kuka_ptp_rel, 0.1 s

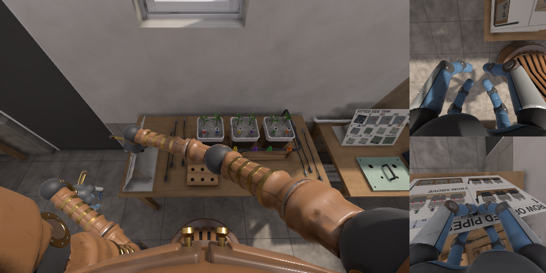R joints -28 45 -57 53 25 -61 122, 608 408 225, 30 30 -91, 68 -73 -2, 15, tips 0 -16 177, 15 0 178, -2 18 177, -16 2 178. L joints 41 -7 17 108 4 -99 78, 301 589 167, 5 0 -100, 70 -72 3, 40, tips 0 30 179, 30 0 179, 0 -30 179, -30 0 179. Torso joints 617. Base. Head 0 57. Camera 105 5 1116, 54 0 -84, 0 -100 0

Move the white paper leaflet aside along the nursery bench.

R: PTP_REL {A1 1.27, A2 -0.26, A3 -0.69, A4 2.10, A5 0.00, A6 -1.22, A7 0.23}
R: GRIP(40.6)
L: PTP_REL {A1 -0.04, A2 0.04, A3 -0.05, A4 -0.04, A5 -0.20, A6 -0.11, A7 0.16}
L: GRIP(40.8)
